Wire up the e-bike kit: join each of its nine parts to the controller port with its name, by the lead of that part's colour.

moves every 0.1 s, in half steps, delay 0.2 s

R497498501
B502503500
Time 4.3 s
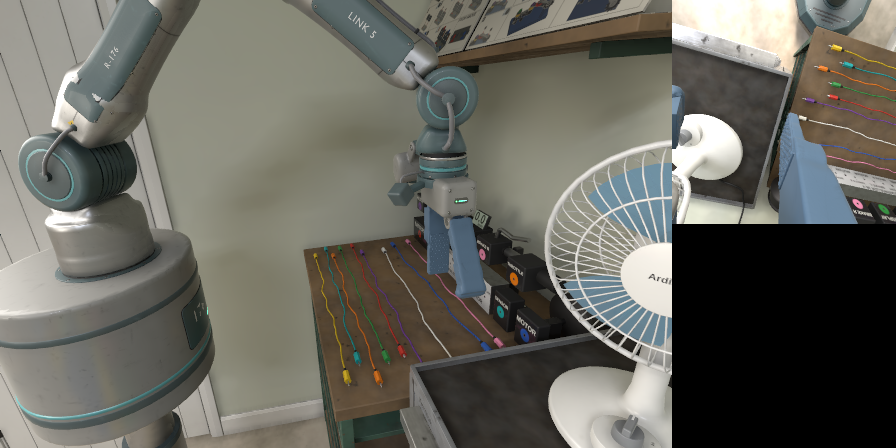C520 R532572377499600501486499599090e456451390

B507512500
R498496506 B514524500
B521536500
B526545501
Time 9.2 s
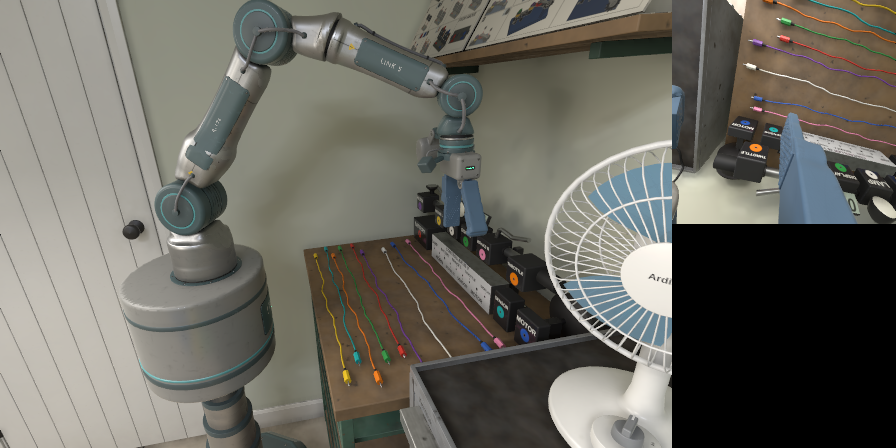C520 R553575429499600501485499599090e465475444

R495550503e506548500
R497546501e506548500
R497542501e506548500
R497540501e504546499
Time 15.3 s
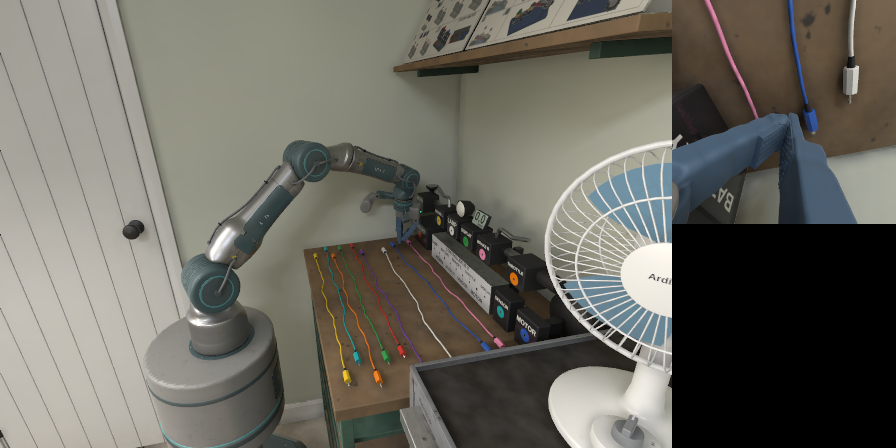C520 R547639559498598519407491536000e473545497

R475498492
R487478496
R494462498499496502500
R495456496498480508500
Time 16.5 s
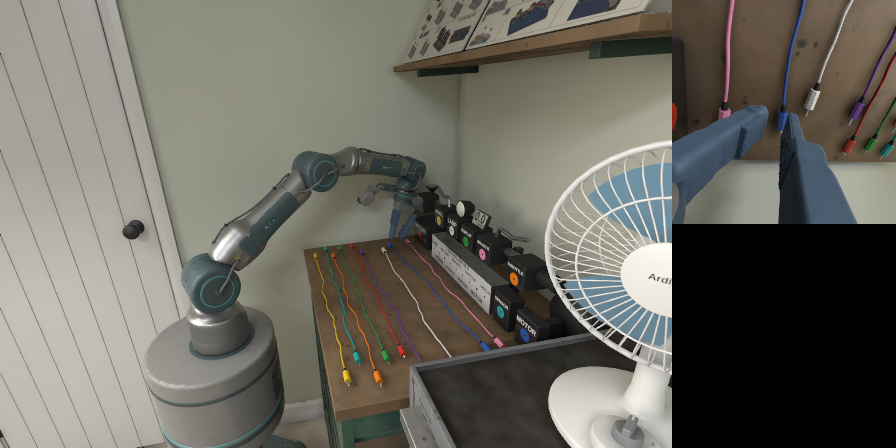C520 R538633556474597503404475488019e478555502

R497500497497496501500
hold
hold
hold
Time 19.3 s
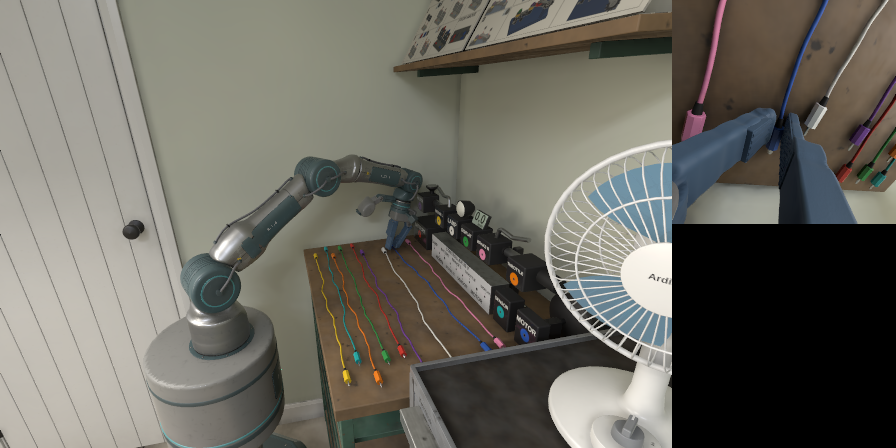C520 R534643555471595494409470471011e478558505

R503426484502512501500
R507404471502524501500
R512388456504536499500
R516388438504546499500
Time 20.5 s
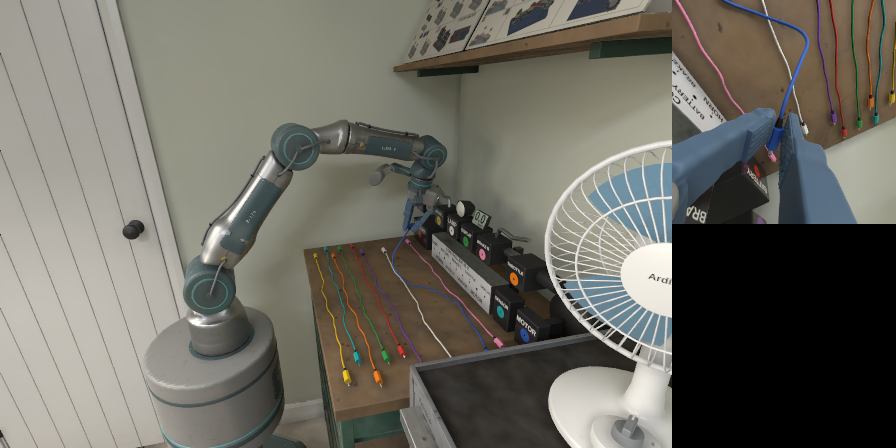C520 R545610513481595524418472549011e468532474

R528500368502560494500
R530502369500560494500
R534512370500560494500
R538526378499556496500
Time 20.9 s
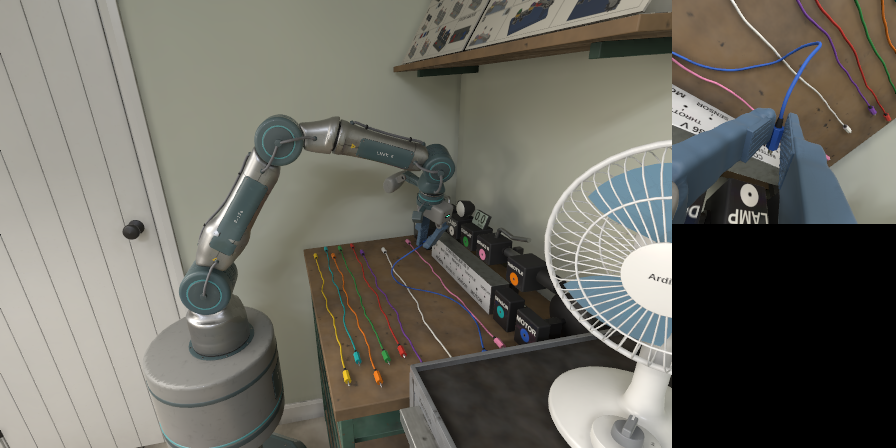C520 R551610485496595531446472579011e462525460

R545556407499544496500
R552584443497528497500
R551594479497514497500
R542584501
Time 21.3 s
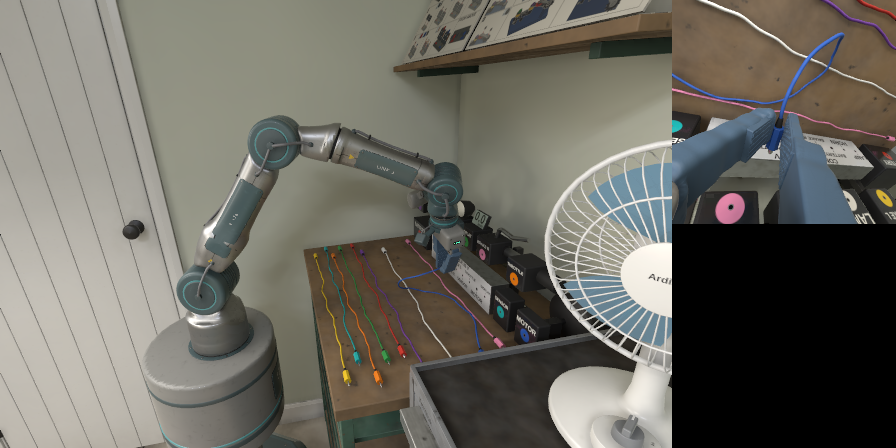C520 R560619463511595531477472593011e462525450

R530560510
R520538509
R511516506
R501504504
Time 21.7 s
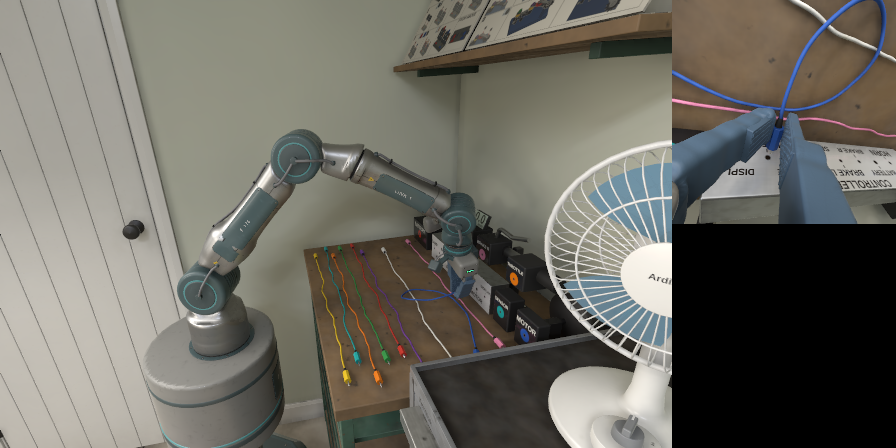C520 R568635461512595529481473595011e473533449

hold
hold
hold
hold
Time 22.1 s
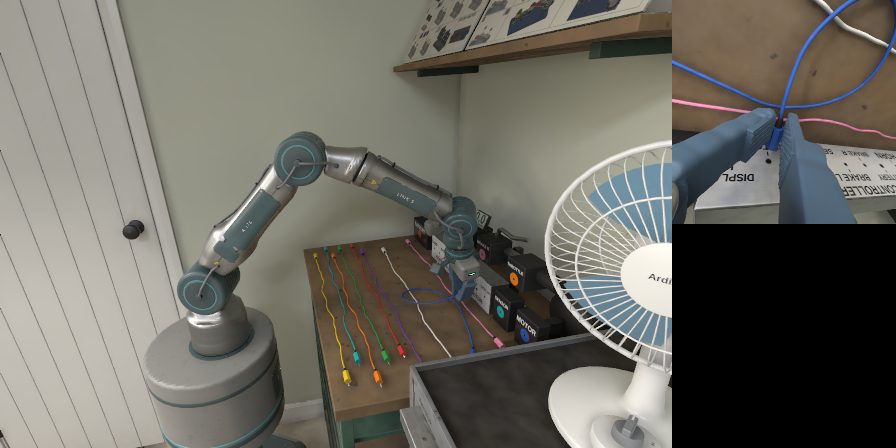C520 R569636462512595529481474595011e475535449

R499498502
R499498504
hold
hold
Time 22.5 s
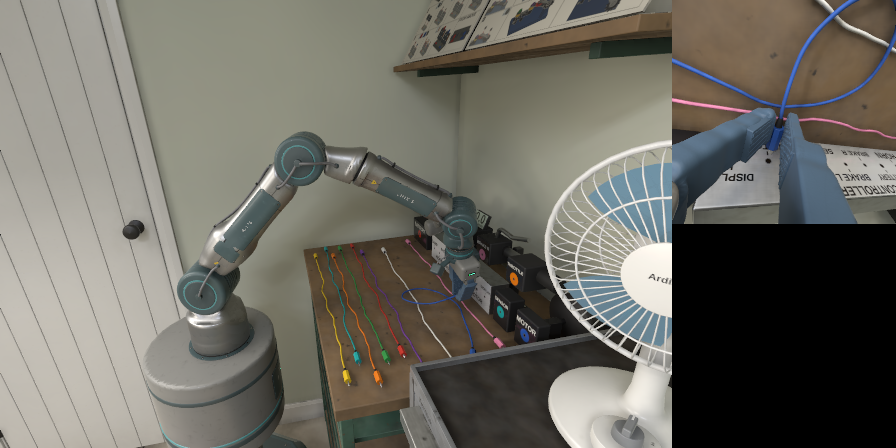C520 R569637462512595529481474595011e475535449

hold
R504496501
R508494502
R508496502
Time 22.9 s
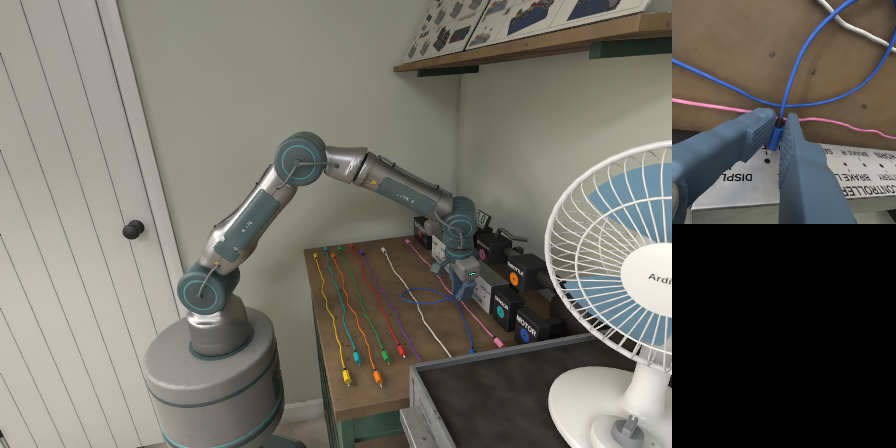C520 R569637462512595529480474595011e475535450

R505496504
R506498502
R508496502
R508496502
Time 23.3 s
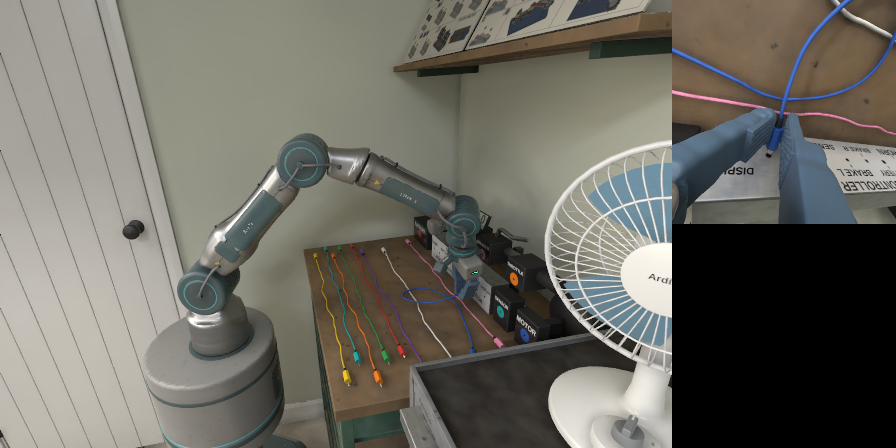C520 R571636463512595529481474595011e476536450

R506494502
R504492501
R504490501501500498500
R506488502
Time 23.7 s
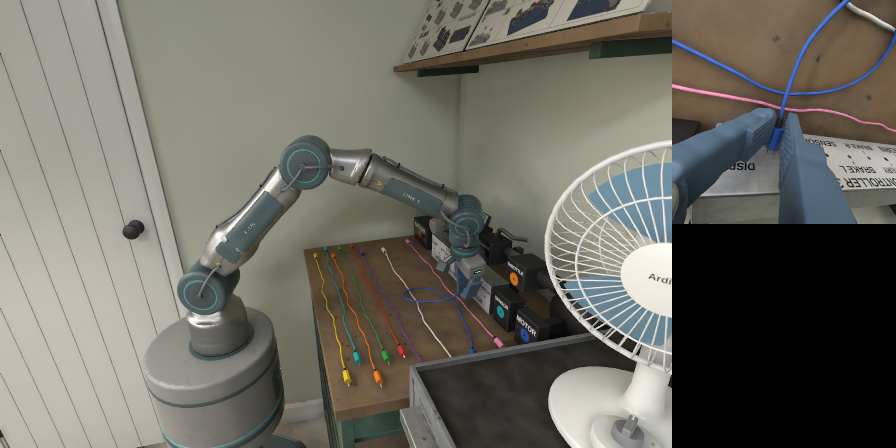C520 R573636463512595529481474594011e477537450

R508488502
hold
hold
R502496501
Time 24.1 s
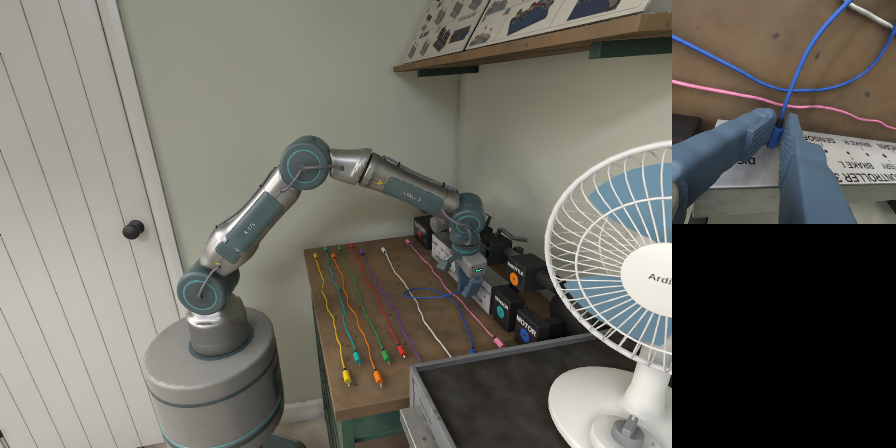C520 R573635463512595529480474594011e478537450

hold
R497498501500500500500
hold
hold
hold
R497498501500500500506
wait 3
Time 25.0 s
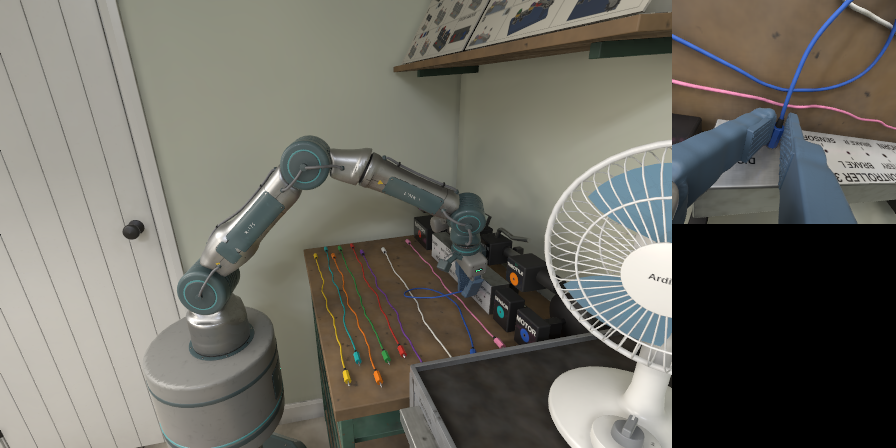C520 R573635463512595529481473594011e478537450

R497498501501500498500
R499504504504504489500
R500512506505508478500
R501512504504508480500
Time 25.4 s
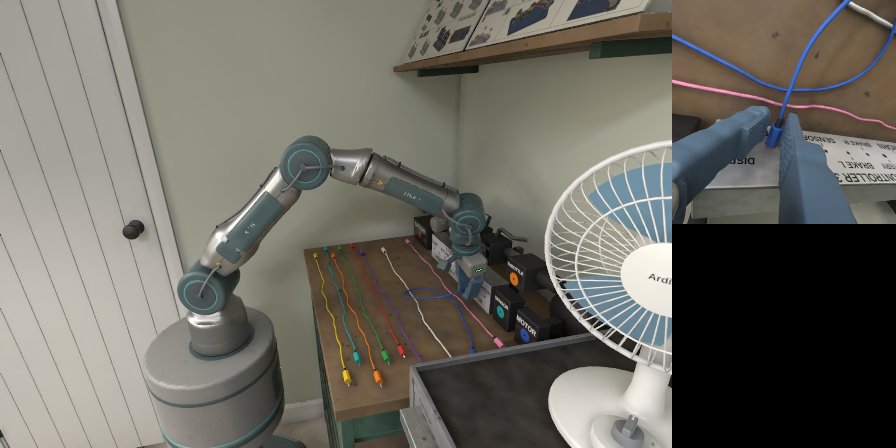C520 R573635463512595529480473594017e477537450

R500506500502506488500
hold
R498498499
hold
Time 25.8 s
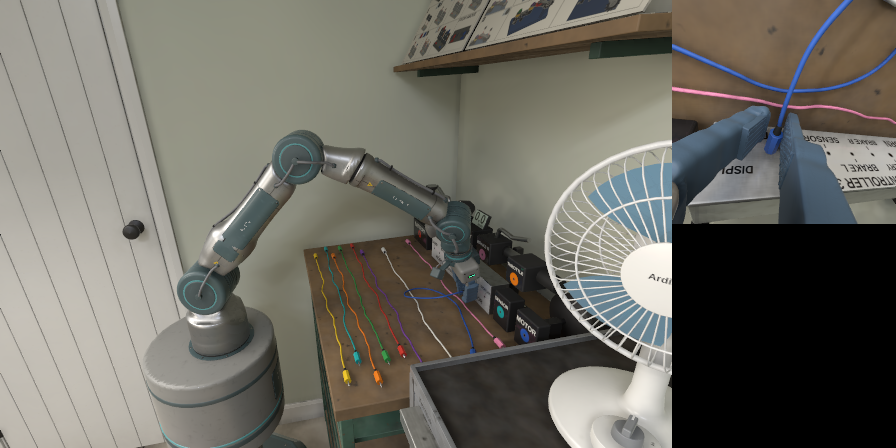C520 R574638464525592531482473595017e474534450

R497498501500500500483
hold
hold
hold
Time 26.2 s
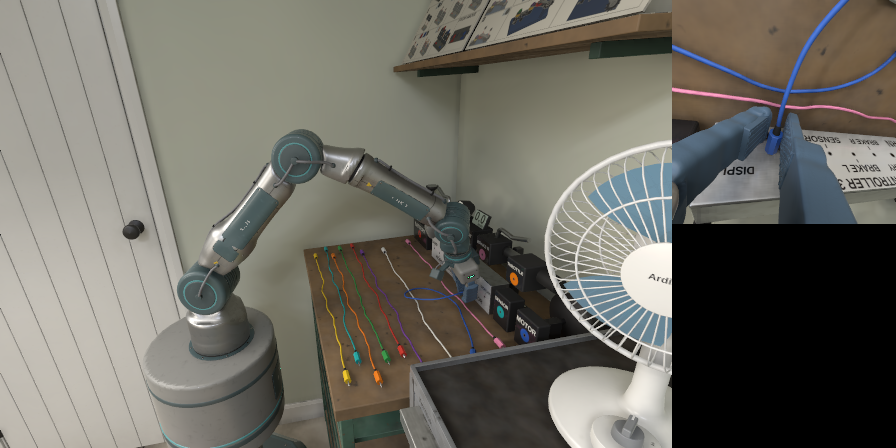C520 R574638464525592531482473595013e473534450

R499496502499500502500
R500496500498500506500
R504494501498500508500
R510494501498500506500
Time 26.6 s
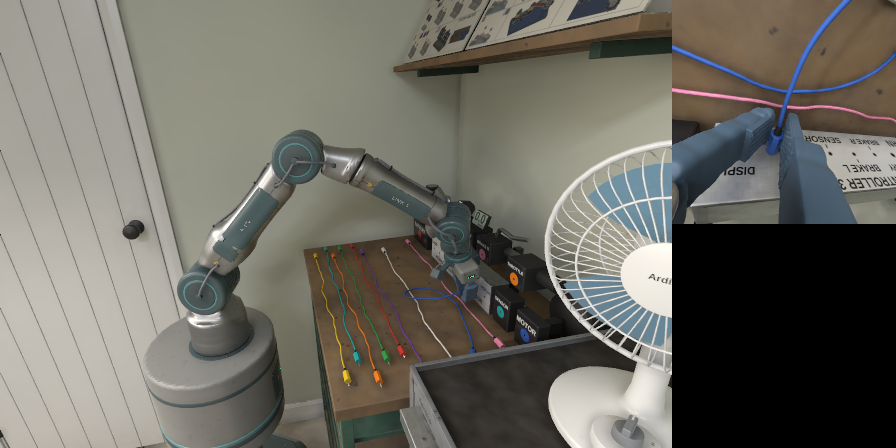C520 R574638464524592531483473595012e474534450

R514494502499500504500
R516494503499500502500
R512494502499500502500
R510494501499500504500
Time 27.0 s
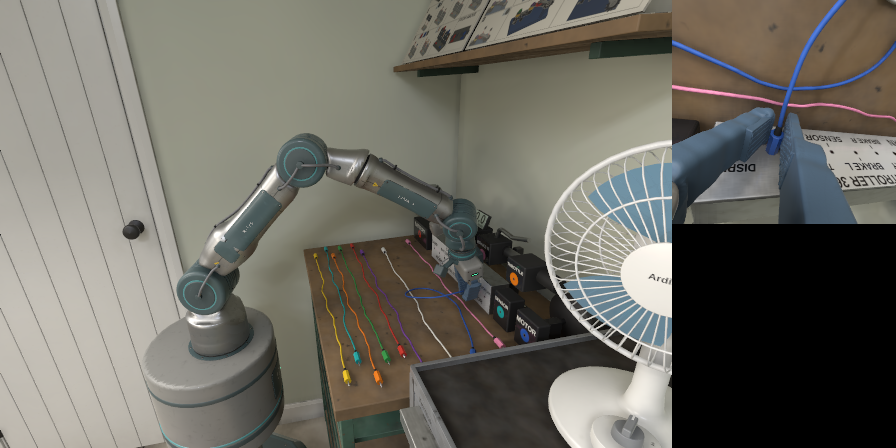C520 R575637464519594529484473595012e476536450

R510494501499498504500
R510494501499498502500
hold
hold
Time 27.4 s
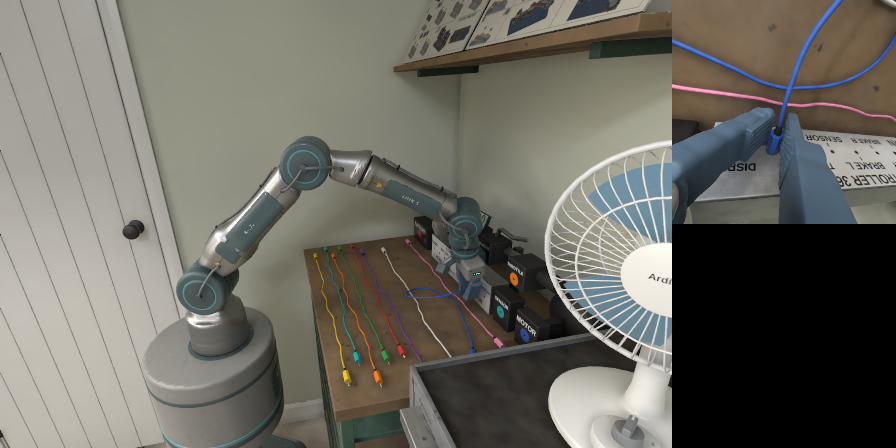C520 R575637464516594529485473595012e478538450

R504496501501500498500
R500496500500500500510
R499496502500500500504
hold
R497496501
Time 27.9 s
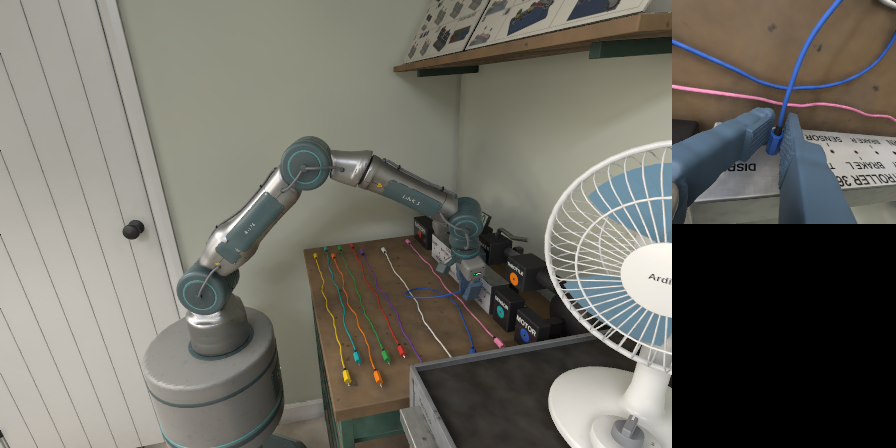C520 R575637464515594529485473595012e478538450

R496494501
R494482498
R489464494
R480440498501496496500
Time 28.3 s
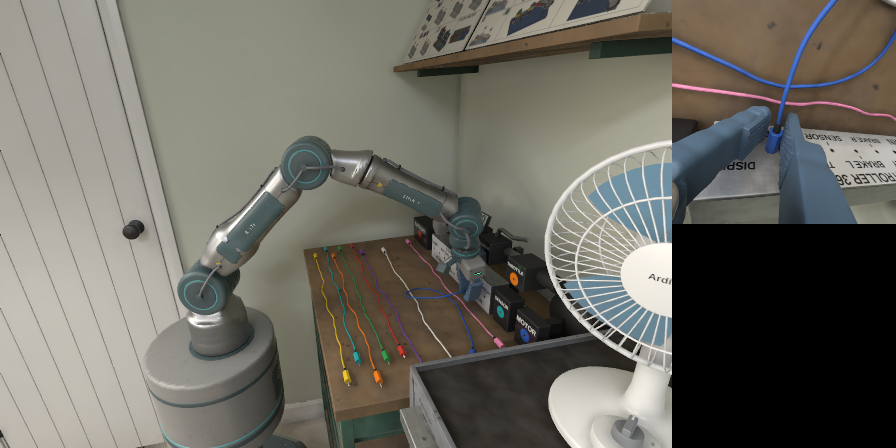C520 R575637464516594529485473595016e478537450

R467428512501492490500
R458438552503486484500
R458458591504482480484
R469480616504482482500
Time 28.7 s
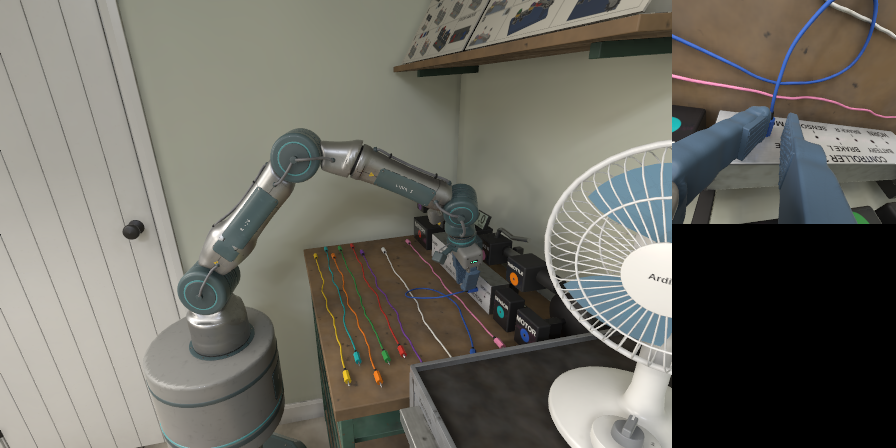C520 R572629464517594530483473595016e471531450

R477490623504486482500
R484496627505486485500
R484498627507486485500
R486500626509486486500
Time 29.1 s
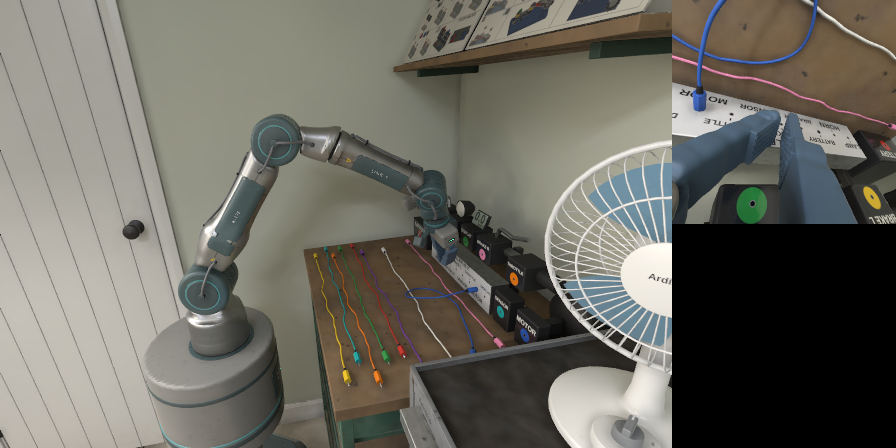C520 R565621486526590535467474591000e461524458

R487498624509486486500
R485498625509486486500
R485500625509486484500
R486500626509488484500
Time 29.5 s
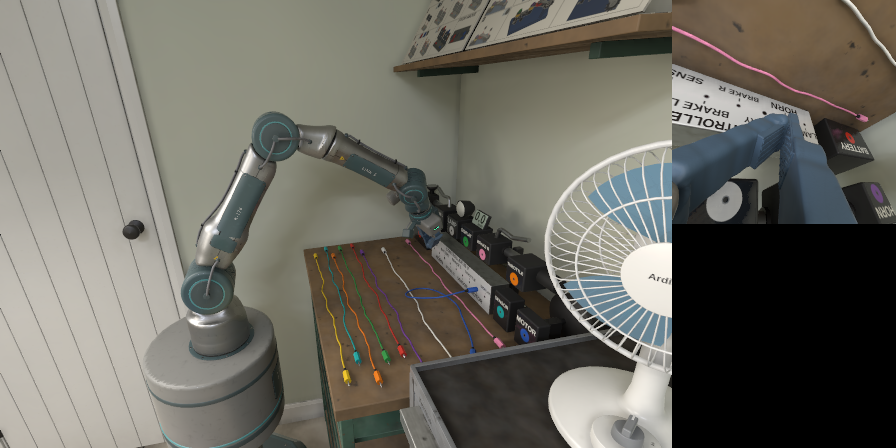C520 R562622512531585542456474586000e459524466

R487504624509488486500
R490512623510488489500
R495522614510488489500
R501538589507490492500
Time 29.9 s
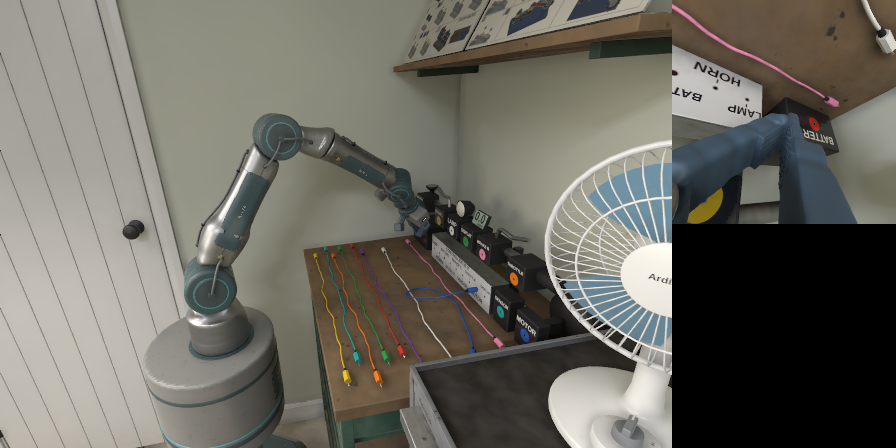C520 R559623539536579549446475580000e459526475

R506548559504494495500
R508542532503498497500
R506530515
R503514503
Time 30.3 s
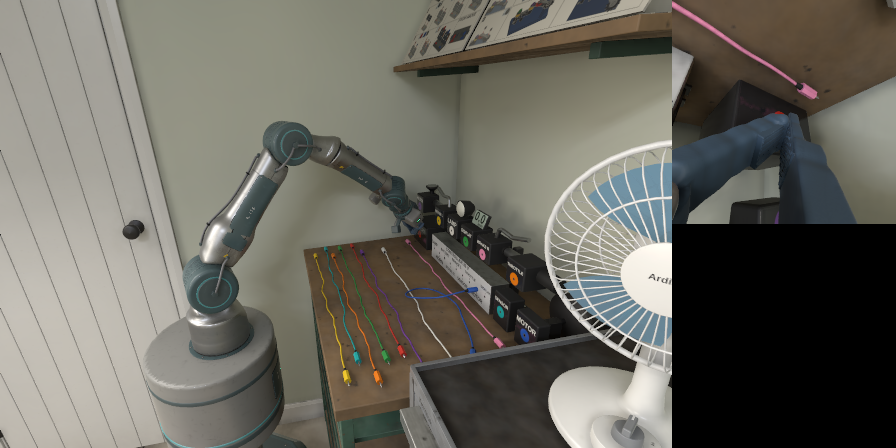C520 R559630558537576554439476575000e464532484

hold
hold
hold
hold
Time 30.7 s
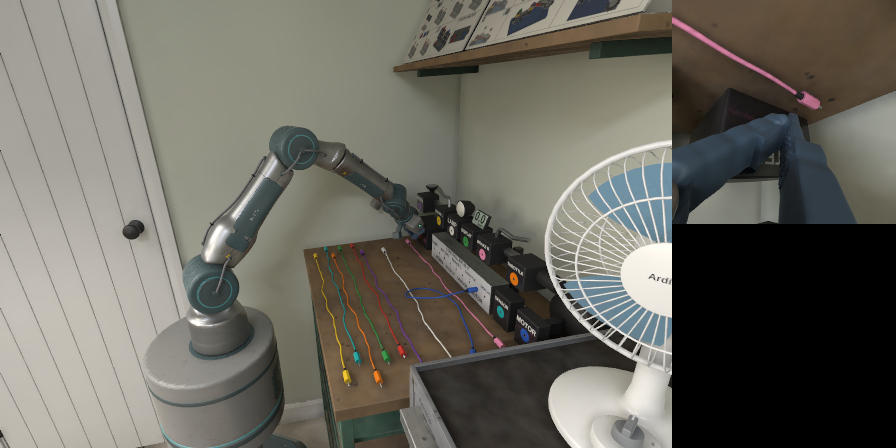C520 R560635560537575555439476575000e466534486

hold
R499496496
hold
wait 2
R497510495
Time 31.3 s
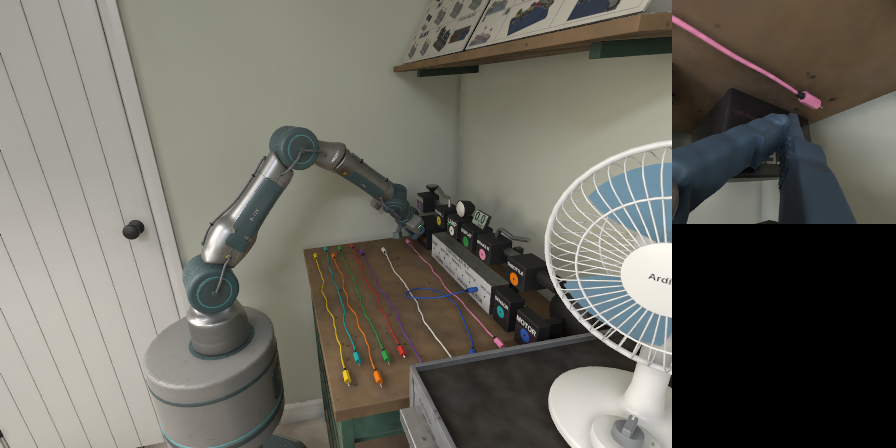C520 R561635560537575555439476575000e466534486

R496522494
R484528491
R471520486
R456510481
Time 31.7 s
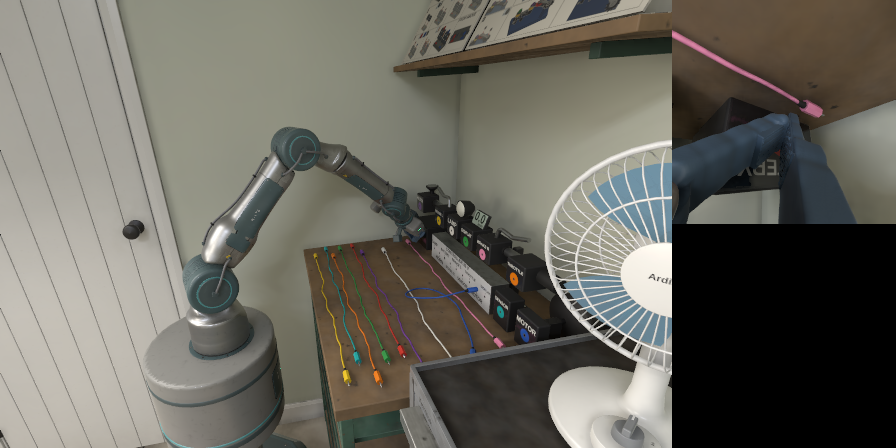C520 R560638559537575555439475575000e467535486

R445502480
R444498480
R445496480
R455498483
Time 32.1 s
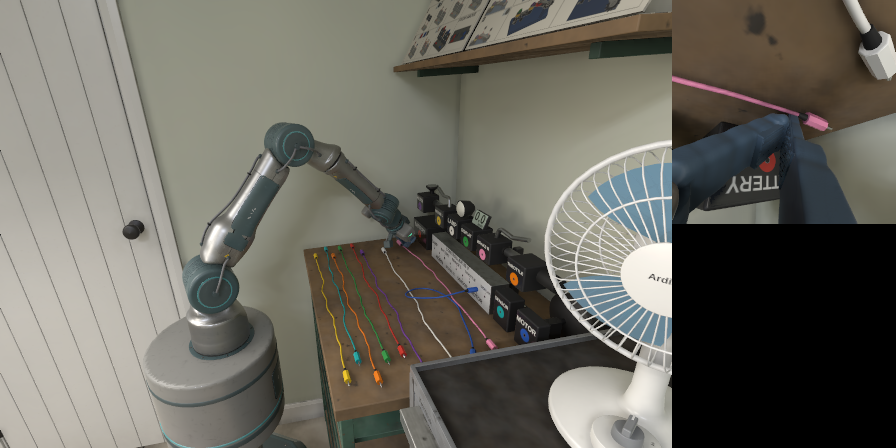C520 R551641556538575555439476575000e463532485

R468496488
R485484493
R492470498499496502500
R489462501498482506500
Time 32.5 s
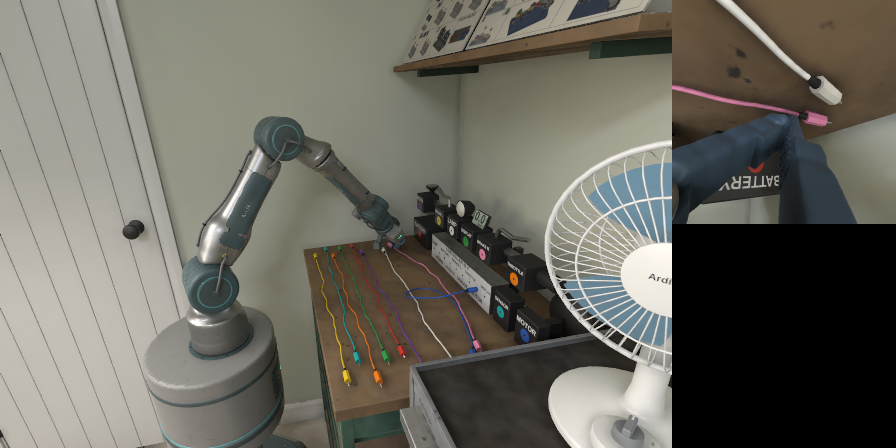C520 R543640553538575555439476575000e458527483

R479466501492464512519
R467478498484450516500
R461490496479440519500
R457494497477436518500
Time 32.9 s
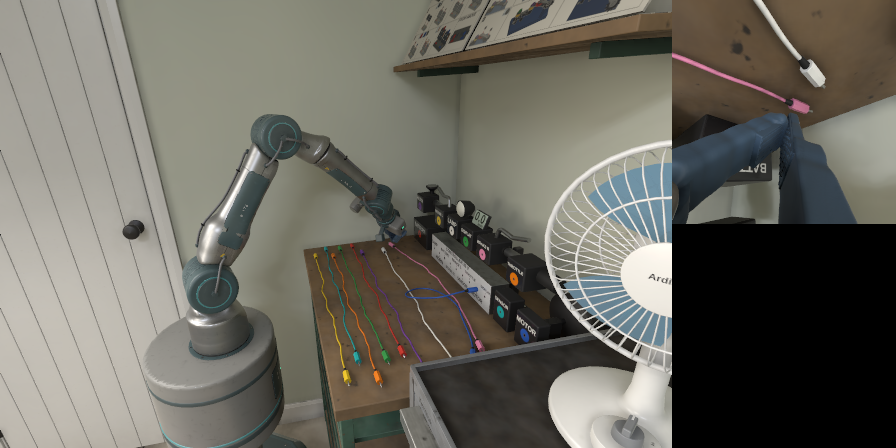C520 R540633554524578557428475564007e457526481

R461494496477436518500
R470496496477434513500
R482498496474434510500
R498500499472434508500
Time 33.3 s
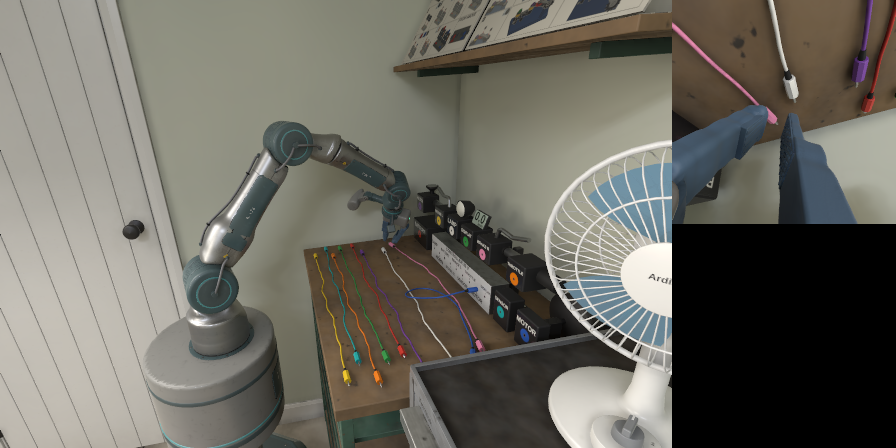C520 R533632554493587549411473535019e463531483

R510502503473434506500
R518504504473436504500
R518502504475438500500
R516502503478446497500
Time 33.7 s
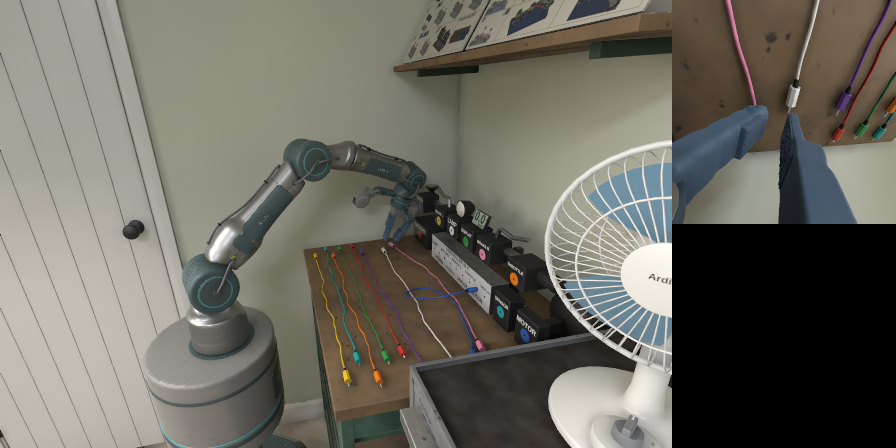C520 R533633554468593519405469491019e473544493

R514502502482454496500
R510500501489468496500
R506500500492478498500
hold
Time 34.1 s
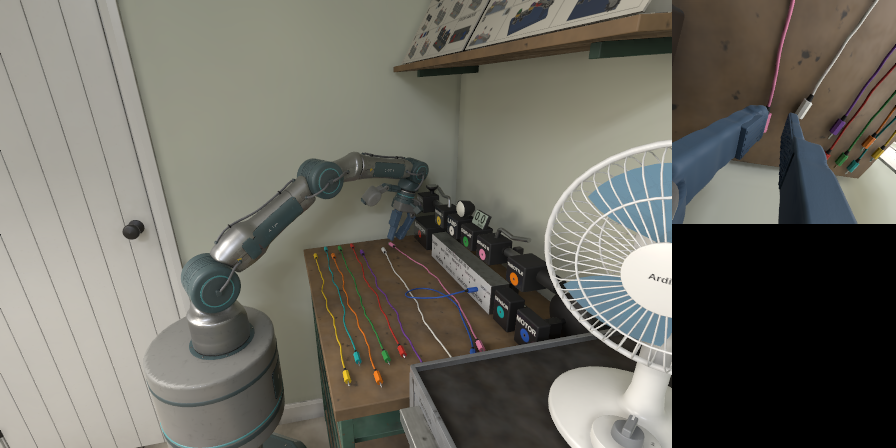C520 R537633554467594492414467462019e480560504

hold
R498498499497498503500
hold
R498500499497496503507
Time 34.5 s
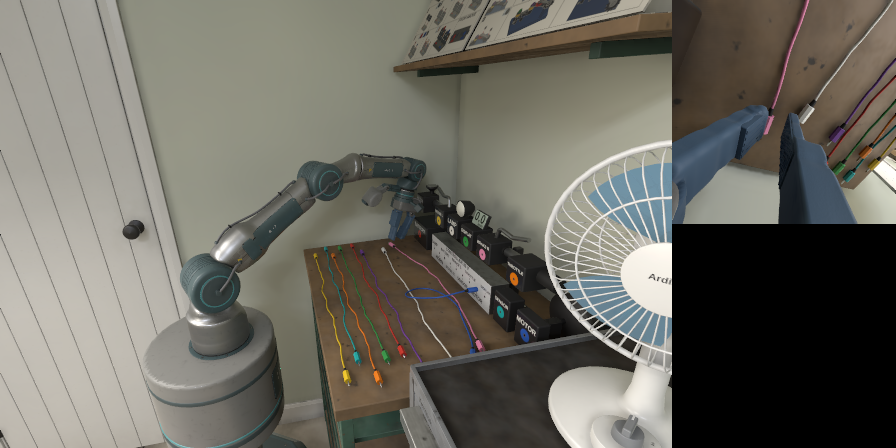C520 R537634554470595490415469457019e480562506

R497506501499490504500
R497514503499484504500
R495526503497480503500
R494532500497480501500
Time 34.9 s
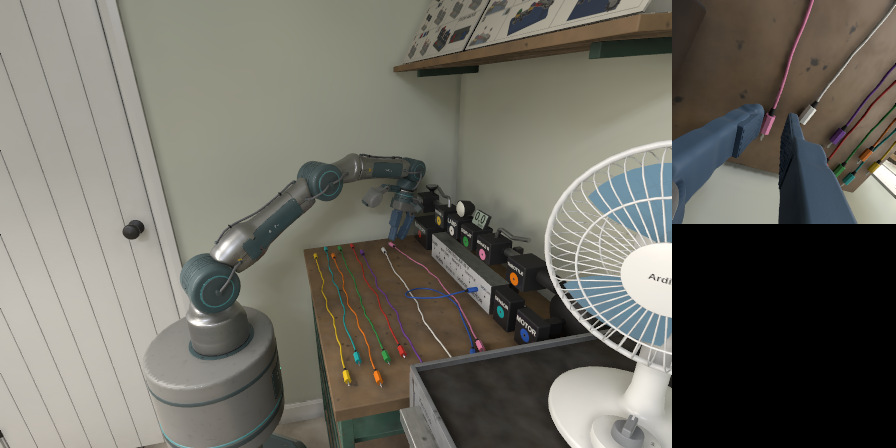C520 R538634555471595489416469455023e480562507

R490528497499488502500
R489516494499496502497
R490506492
R490504492500500500493
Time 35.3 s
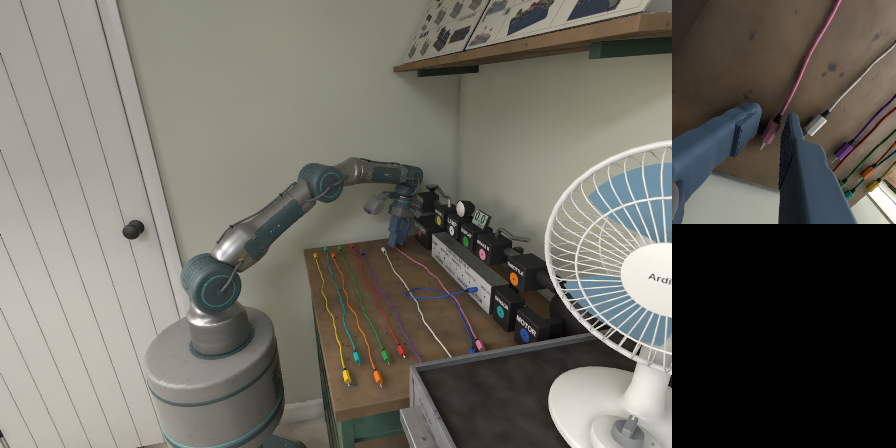C520 R537641555472595485422469446026e480564508

R490500492
R490500492502500501495
R493502496
R497506497
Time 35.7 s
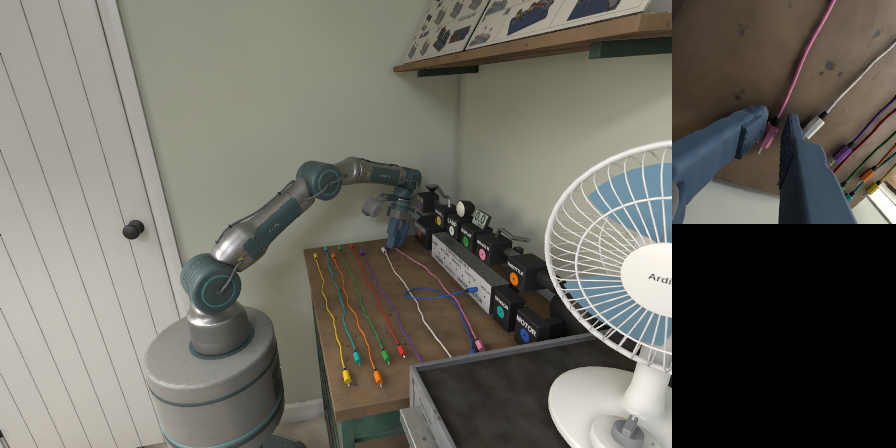C520 R535642554472595485422468446015e479562508

R497506497
hold
hold
R497502497500500500495
